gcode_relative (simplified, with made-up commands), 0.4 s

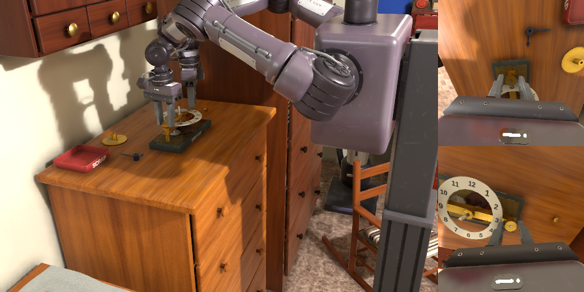R 597 -130 90, 0 0 -100, 43 -90 0, 32. L 583 48 90, 0 0 -100, 99 -10 0, 32. Base. Camera -125 1020 574, 43 -79 -43, -89 -46 -4

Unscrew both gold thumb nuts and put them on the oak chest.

T1 G91 G1 X0.0 Y0.0 Z0.0 A0.0 B0.0 C0.0 S10.1
T2 G91 G1 X0.9 Y0.6 Z-0.7 A0.0 B0.0 C0.0 S10.2
